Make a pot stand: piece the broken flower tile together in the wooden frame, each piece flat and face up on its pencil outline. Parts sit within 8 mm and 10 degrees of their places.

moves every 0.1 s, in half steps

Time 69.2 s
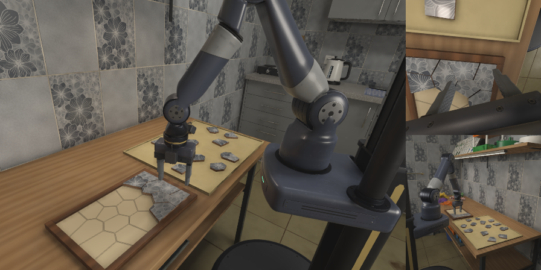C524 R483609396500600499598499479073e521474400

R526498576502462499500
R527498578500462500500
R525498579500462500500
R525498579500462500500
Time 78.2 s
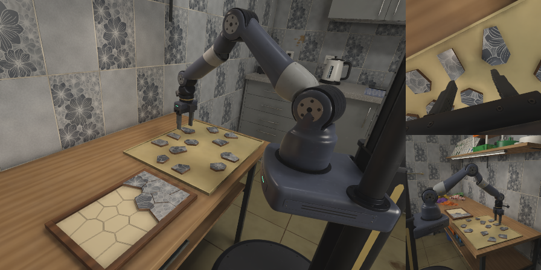C524 R485610508501600499565501576066e527494459

R516526587500468500500
R512532565502470499500
R507536539502470499500
R503526516501476502500
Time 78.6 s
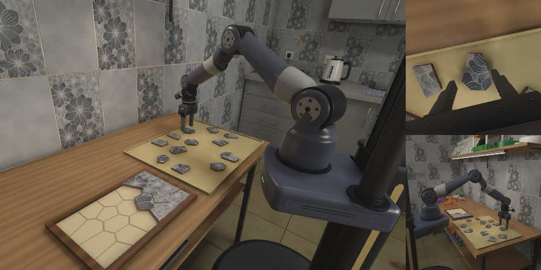C524 R487617520501600499546501589066e528506468

R502510504501488502500
R502500499
hold
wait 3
R501498497
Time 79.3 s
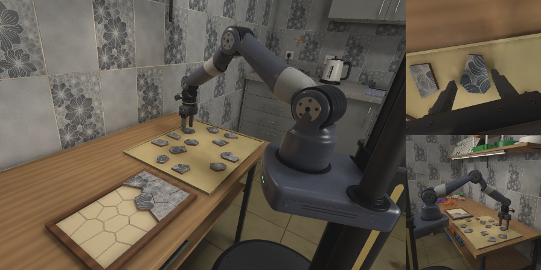C524 R487618521500600499543501590066e528507468

R500498496
hold
hold
hold
R502506499
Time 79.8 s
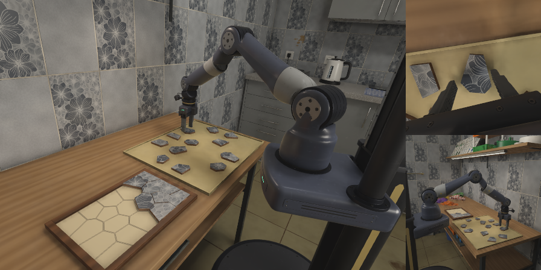C524 R487618520500600499543501590066e528507468

R503514501500502500500
R503512501
hold
hold
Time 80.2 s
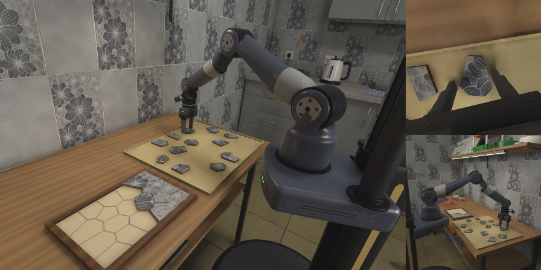C524 R487620520500600499544501590066e528508469

R501498497500500500485
hold
hold
hold
R502496499
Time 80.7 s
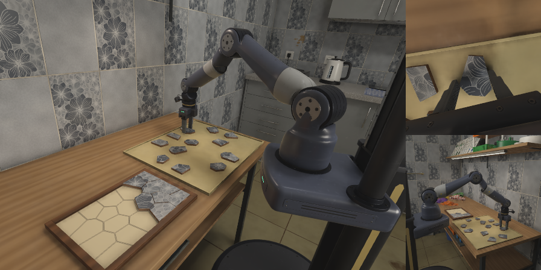C524 R487620520500600499544501590056e528508469

R500484496500498500493
R499470487500496500504
R492460468500496500500
R487458447500496500500
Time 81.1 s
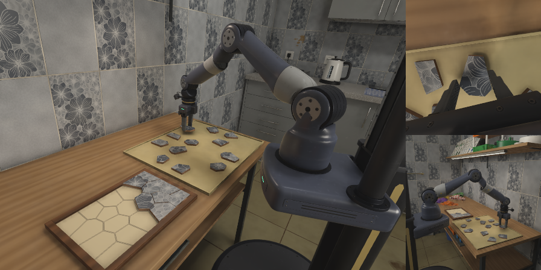C524 R486615517500600499542501591056e528504466

R479462421500496500500
R474472406500496500500
R471482399500496500500
R472490401500496500500
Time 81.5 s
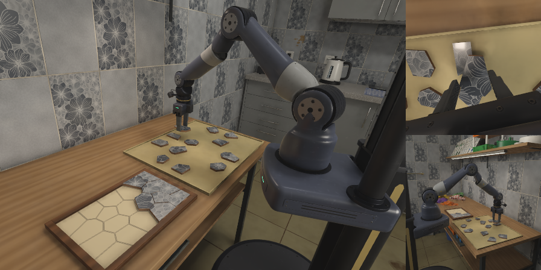C524 R481610501501600499540500592056e525493455

R471494399500496500500
R470496397500496500500
R473498398498496501500
R473500398498496501500
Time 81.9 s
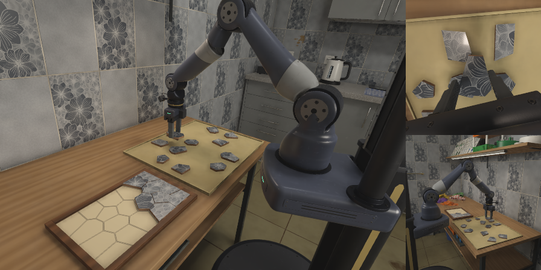C524 R475609479501600500537500593056e521487444

R473498398500496500500
R472498401500496500500
R470498397
R471498399498496501500
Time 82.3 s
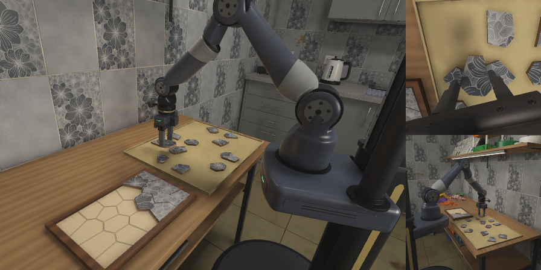C524 R469609457501600500534500594056e516485432

R473500398
R473500398500496500500
R471498399500496500500
R472498401498496501500
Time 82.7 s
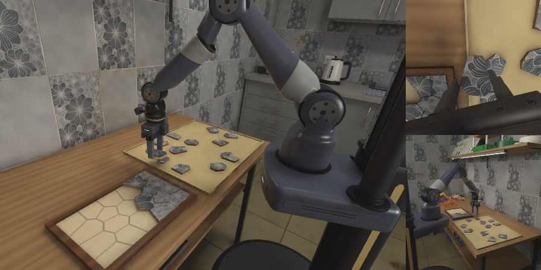C524 R461609433501600500531499595056e512484419

R473498398498496501500
R474500400500496500500
R471502399500496500500
R472506401498496501500
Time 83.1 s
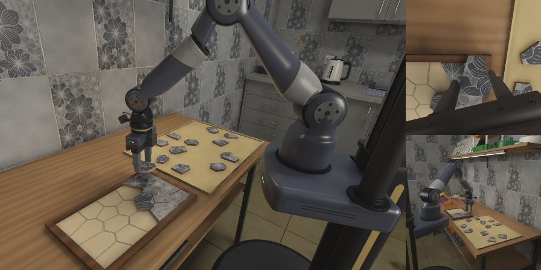C524 R455609410501600500529499596056e509486407

R475510408498496501500
R478514418498496501500
R484518441498496501500
R491520467500496500500
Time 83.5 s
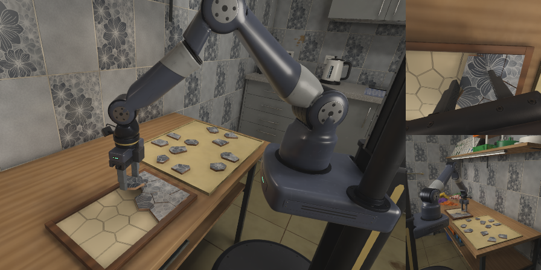C524 R450612394501600500526500597056e506491397

R498512486
R501504497
hold
hold
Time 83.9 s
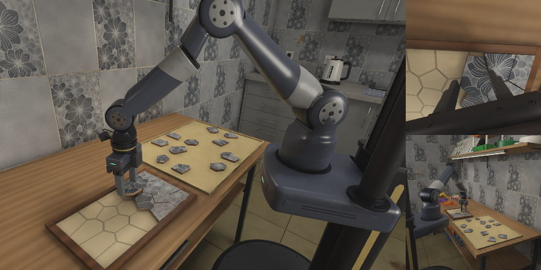C524 R449615391502600500525500597056e505492396

hold
hold
hold
R503496503
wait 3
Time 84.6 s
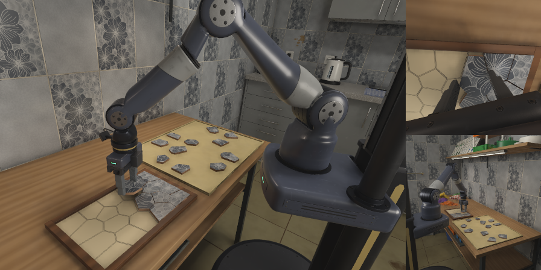C524 R449615391501600500525500597056e505492396

R501504502
R501512502
R501514502
R503514501
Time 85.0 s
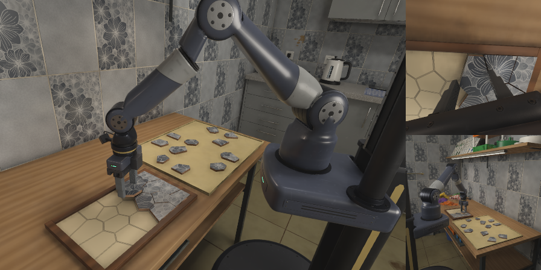C524 R449617392501600500525500597056e504494396

R503508501
R502502504
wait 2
R503498501
hold
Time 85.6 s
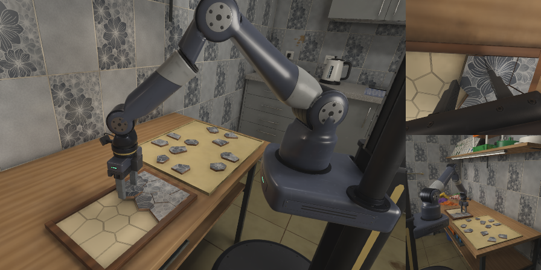C524 R449618392501600500525500597056e503495396

R503498501501502502510
R502498499501502502507
hold
hold
R503496503
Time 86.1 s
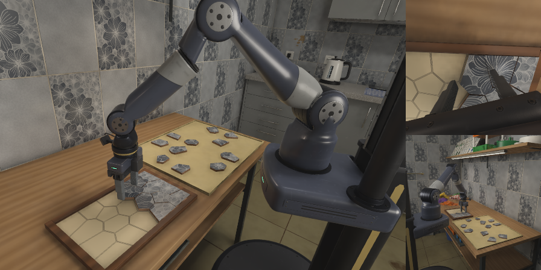C524 R449618392501600500526499597063e503494396

R507486506498502501500
R511472510498504501500
R529464524500506500500
R548464537500506500506
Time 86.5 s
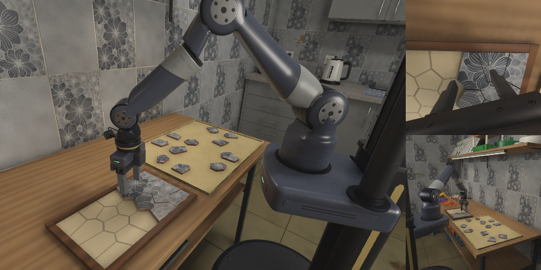C524 R452614394501600500528500596063e506490398

R566470553500506500500
R577478562500508500500
R583488565500508500500
R584492567500506500500
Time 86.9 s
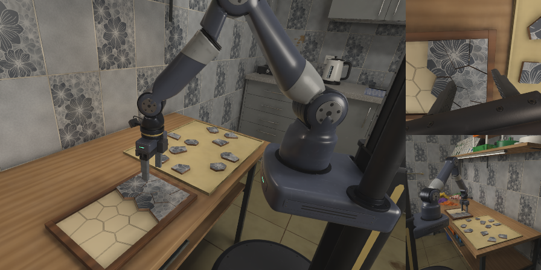C524 R467609407500600500533500594069e515479405

R585496569499506498500
R584498567499506498500
R584500567502506499500
R584500567502506499500
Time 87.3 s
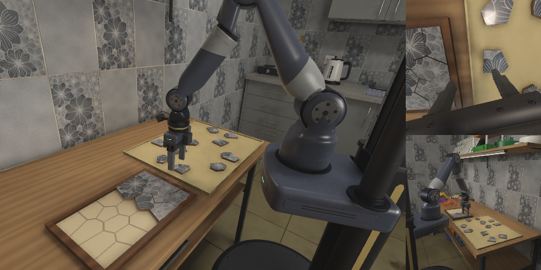C524 R485608421500600499537500593069e522473414

R584500567500508500500
R581498566500508500500
R581500566502506499500
R581500566502506499500
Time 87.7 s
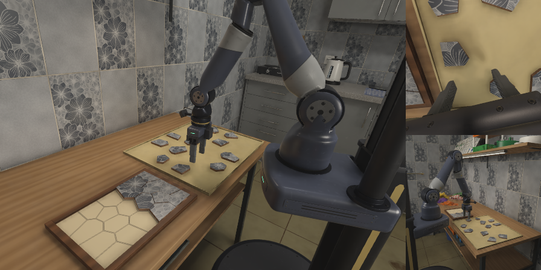C524 R503608435500600499542501591069e530470424

R584502567502506499500
R581502566500506500500
R584508567499506498500
R580512564501506497500
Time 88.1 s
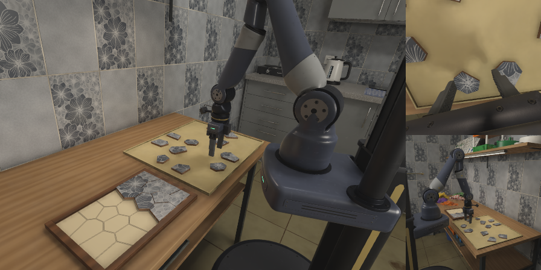C524 R518609448500600499546501589069e538469436

R574522561502506499500
R564530552502506499500
R542534534502506499500
R522532519500506500500
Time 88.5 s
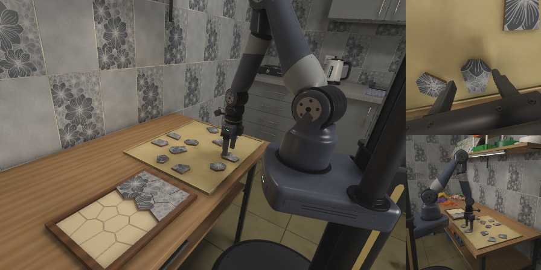C524 R534615460500600499550501586069e543473449

R508520507500504500500
hold
R500500500
hold
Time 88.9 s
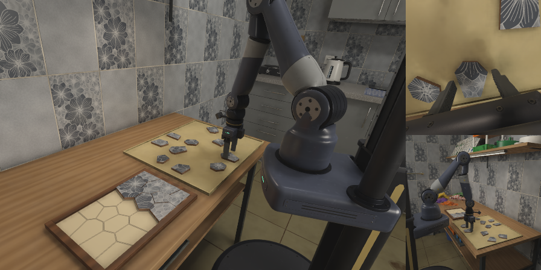C524 R535618461500600499552501585069e543475451

hold
hold
R499500498
hold
R499500498
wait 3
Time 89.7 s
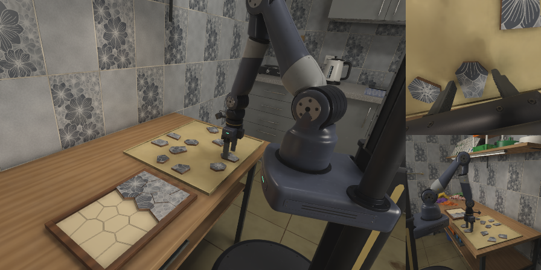C524 R535618461500600499552501585069e542475451

R500508500
R500514500
R500510500
hold
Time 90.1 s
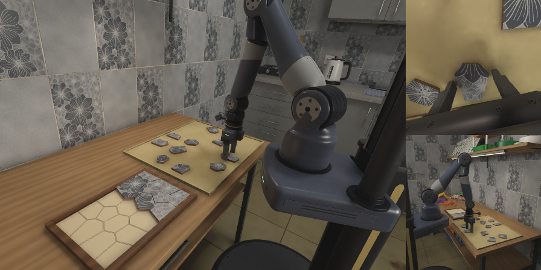C524 R535620461500600499552501585069e541477453

hold
R500500500500500500485
hold
hold
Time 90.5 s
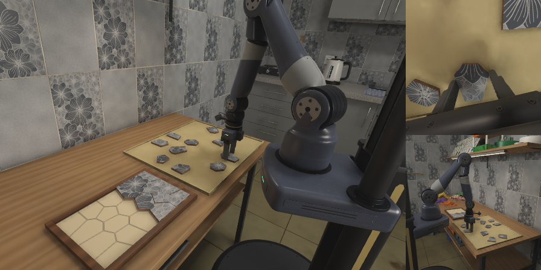C524 R535620461500600499552501585059e541477453

hold
R501492497
R497478495500498500493
R487468482500498500504
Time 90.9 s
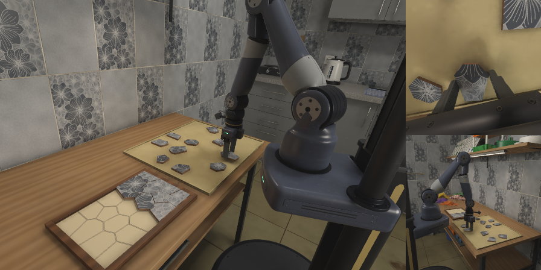C524 R534618461500600499551501586059e542475451

R474462463500498500500
R458462442500496500500
R445470424
R438480414500498500500
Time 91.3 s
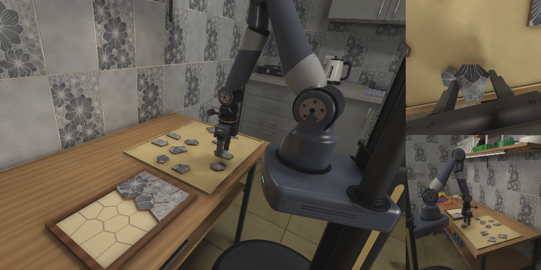C524 R524610447501600500550500587059e539469438

R433488407500496500500
R434494409498496501500
R434498409
R434498409498498501500
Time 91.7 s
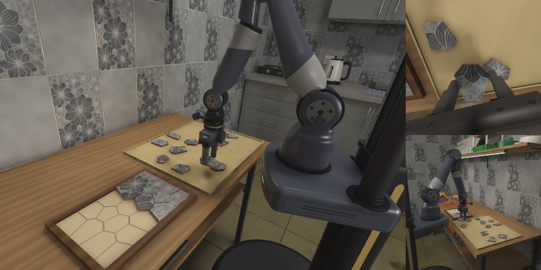C524 R510609428501600500548499588059e531468422

R431500408498496501500
R434500409498496501500
R433500407
R434498409498496501500
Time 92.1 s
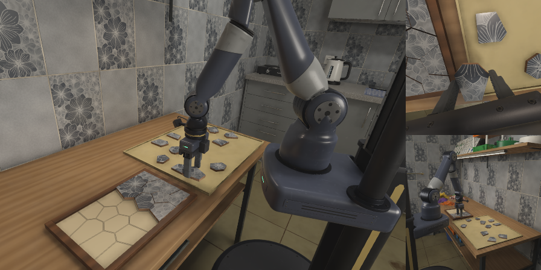C524 R495609408501600500545499589059e525470407

R435500411
R433500412498498501500
R432500410500498500500
R436500413500496500500
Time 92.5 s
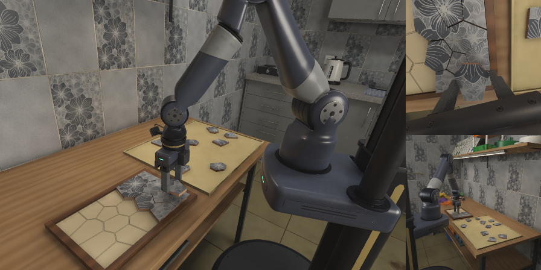C524 R481609388501600501543499590059e520474395

R435504411
R440508417498496501500
R446512426
R458516442498498501500
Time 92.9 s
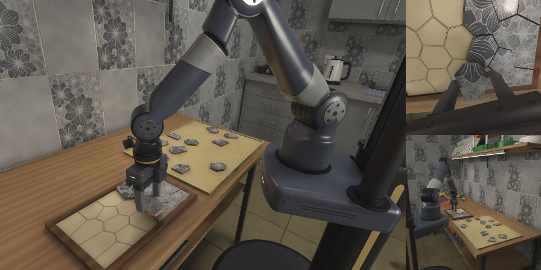C524 R469611373501600500541499591059e515482385

R473522464498496501500
R485518483
R495508494
hold
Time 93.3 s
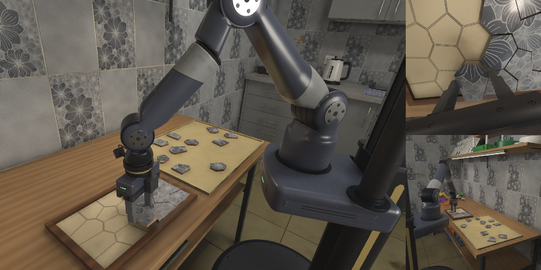C524 R465615367501600500540500592059e511487381

hold
hold
hold
R503496503
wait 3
R501504502
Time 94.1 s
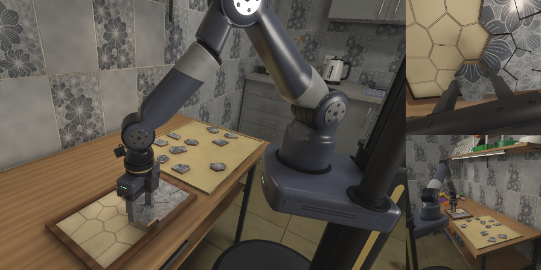C524 R465615367501600500540500592059e512486381

R501510502
R503512501
R503512501
R505510502
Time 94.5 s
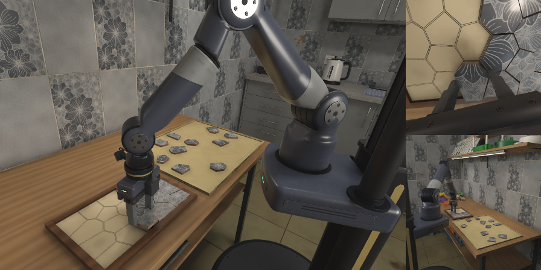C524 R465618367501600500540500592059e510488381

R507504506
R507500506
hold
hold
hold
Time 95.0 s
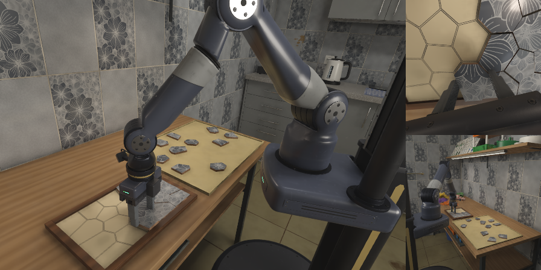C524 R466618368501600500540500592059e510488381

R503498501500500500510
R503498501500500500507
hold
hold
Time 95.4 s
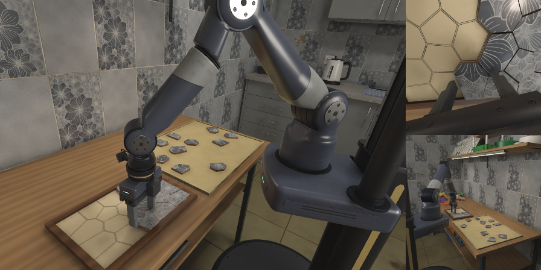C524 R466618368501600500540500592066e510488381

R503490503
R506478508501504502500
R516468521501508502500
R531464539500508500500
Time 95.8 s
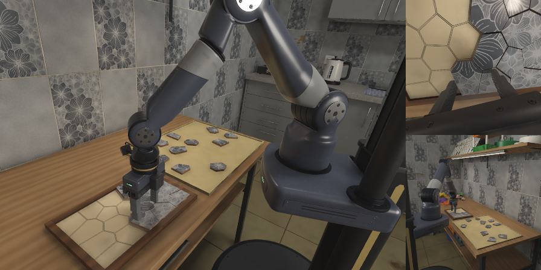C524 R469614371500600500543500590066e513485383

R545468559500506500506
R558474574500508500500
R565482584500508500500
R567490588500506500500
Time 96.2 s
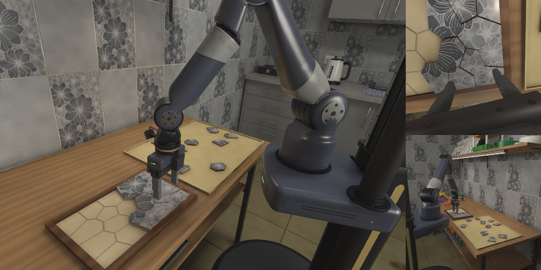C524 R481609387500600500548500588072e519476392

R570496591500506500500
R569498587500508500500
R569498587502508499500
R568500585502508499500
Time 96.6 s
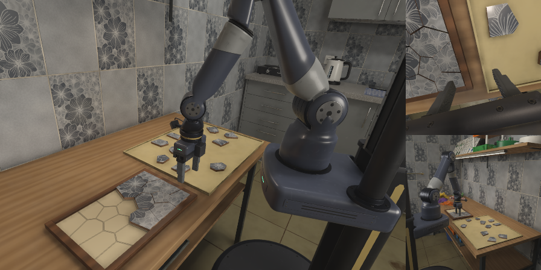C524 R494608404500600500552500585072e524470403

R569500587500508500500
R570502589500506500500
R567504588502506499500
R566510586501508497500
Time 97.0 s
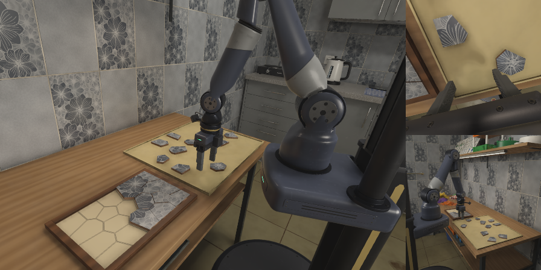C524 R510609425500600500557500582072e529468417

R562518582502508499500
R557526575502506499500
R543530555500506500500
R527534534500508500500
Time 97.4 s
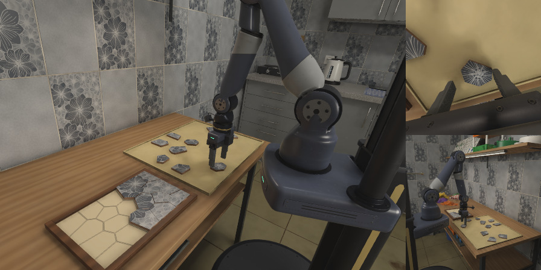C524 R521615438500600499561501579072e531471432

R511528515502506499500
R504514505
hold
hold
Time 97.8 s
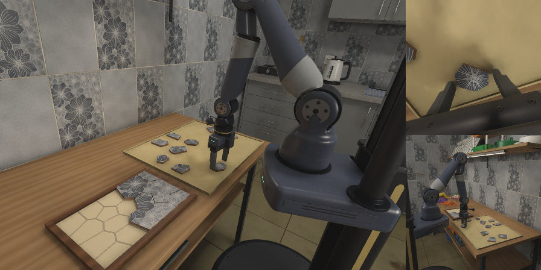C524 R522618440500600500563500578072e529475435

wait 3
R499500498
hold
R500500500
hold
hold
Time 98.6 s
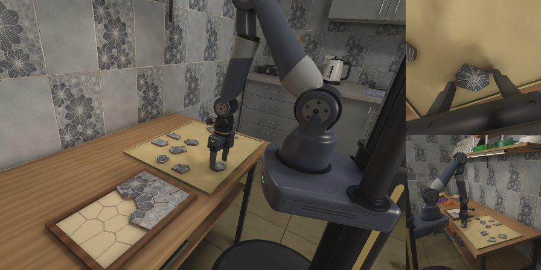C524 R522618439500600500563500578072e529475435

R500508500
R500514500
R500512500
hold
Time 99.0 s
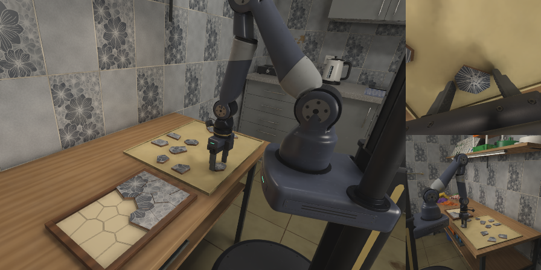C524 R522620439501600500563500578072e527477436

hold
R500500500500500500485
hold
hold
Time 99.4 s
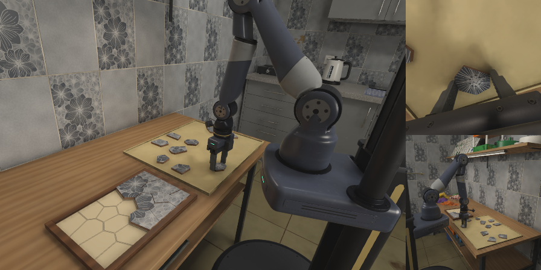C524 R522620439501600500563500578062e527477436

hold
R500496500
R499484498500506500493
R494472492500512500504
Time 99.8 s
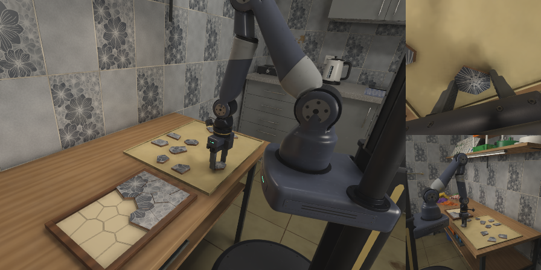C524 R521618439501600500565500576061e528476435

R478464477500520500500
R458460462500530500500
R444466449500534500500
R435476440498536501500
